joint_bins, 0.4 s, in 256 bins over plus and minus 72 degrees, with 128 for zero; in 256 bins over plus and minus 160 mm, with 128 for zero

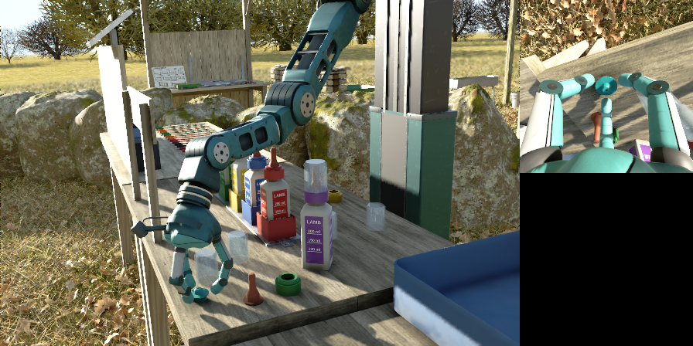R joints -30 40 45 11 -47 162, 569 295 825, -1 -1 -100, -74 -68 1, 43, tips 0 -30 152, 26 15 153, -26 15 152. Torso joints 719. Base. Camera 740 1091 1250, -34 -90 -26, -93 37 -5

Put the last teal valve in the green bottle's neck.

128 128 127 128 129 128 32 128 132 128 123 126 128 133 125 128 128 128 128 128
